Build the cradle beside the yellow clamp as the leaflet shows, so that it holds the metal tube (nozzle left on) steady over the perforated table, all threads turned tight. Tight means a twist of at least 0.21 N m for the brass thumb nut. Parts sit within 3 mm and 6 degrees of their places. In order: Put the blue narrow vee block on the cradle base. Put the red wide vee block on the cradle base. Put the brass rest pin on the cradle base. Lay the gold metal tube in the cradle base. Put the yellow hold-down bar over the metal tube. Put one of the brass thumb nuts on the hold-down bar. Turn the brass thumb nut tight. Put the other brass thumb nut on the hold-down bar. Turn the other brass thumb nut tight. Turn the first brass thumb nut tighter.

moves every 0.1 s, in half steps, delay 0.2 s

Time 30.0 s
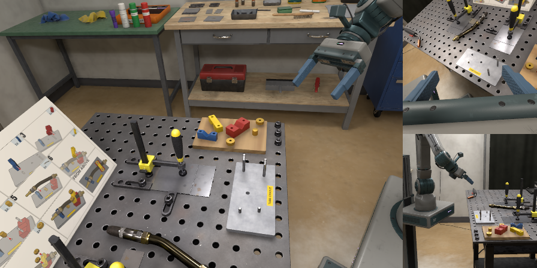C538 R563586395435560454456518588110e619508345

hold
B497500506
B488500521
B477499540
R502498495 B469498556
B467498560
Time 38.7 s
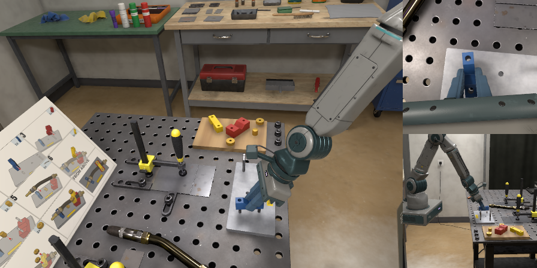C538 R522646359451587501502500600018e600521359

R501500503
hold
hold
R500502500
R503506499499502497500
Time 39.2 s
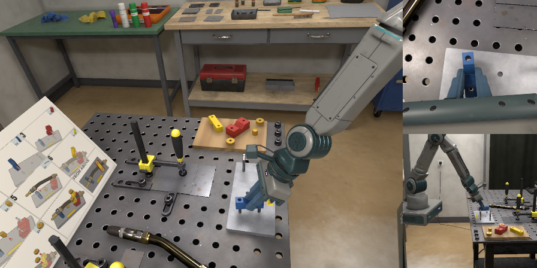C538 R522646360451587501501500600018e600521360

R503508499
R501508498
R500510500
R502510501
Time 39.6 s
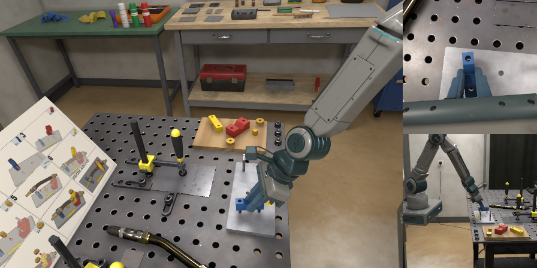C538 R523647359452588501502500600018e599521359

R500510500
R500510500
R500510500
R500510500
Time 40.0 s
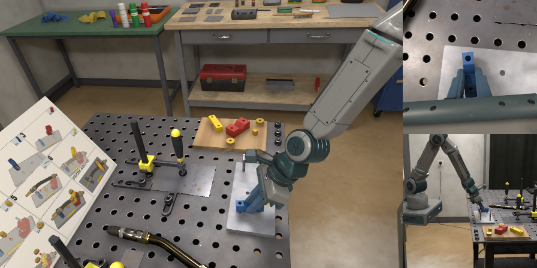C538 R523650359452588501502500600018e598523362

R502510501
R500510500
R500508500
hold
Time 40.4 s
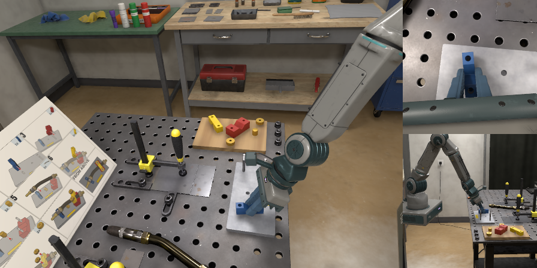C538 R523652359452588501502500600018e597525364

hold
R500500500500500500500
hold
hold
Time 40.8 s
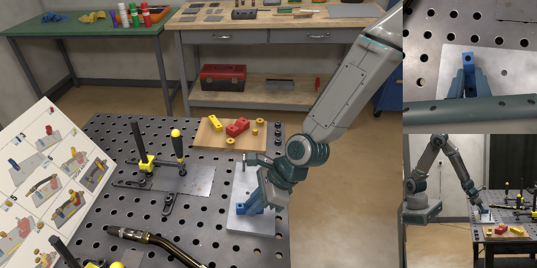C538 R523652359451587501502500600018e598525366

hold
R498500499500500500512
hold
hold
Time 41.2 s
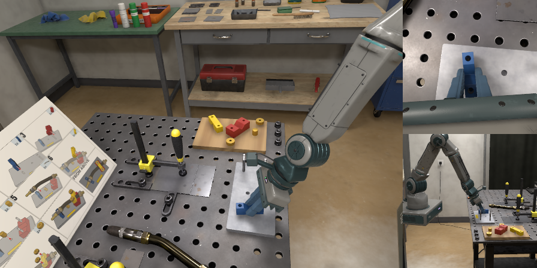C538 R523652359451587501502500600018e598525366

hold
R506494501
R517478501499500497500
R523454502
R520424500
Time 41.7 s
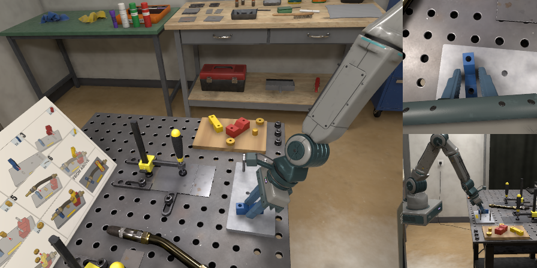C538 R523652359451587501502500600030e598525366

R516412514500496500528
R510420542499490502500
R507444573498484504500
R506470599498478505500
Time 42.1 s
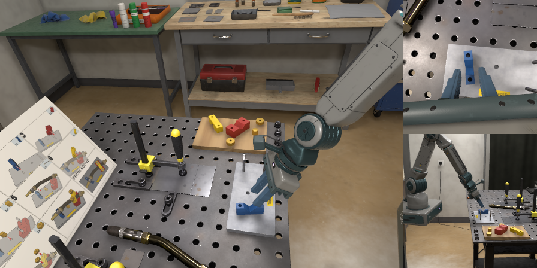C538 R527640360451587500502501600030e608516351

R507486608497476507500
R506496610499476508500e519530585
R507498608499476506500e517534584
R508500606498476505500e514538581
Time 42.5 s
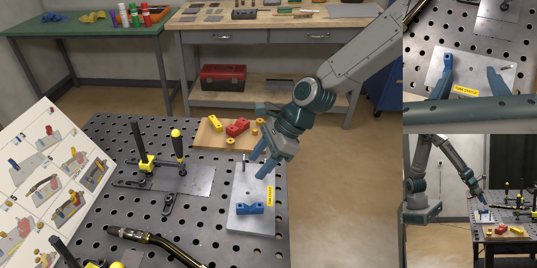C538 R528630378449585492487502599058e615516358

R509498609498476505500
R509500609497476507500
R507498608499476508500
R509500609499476508500
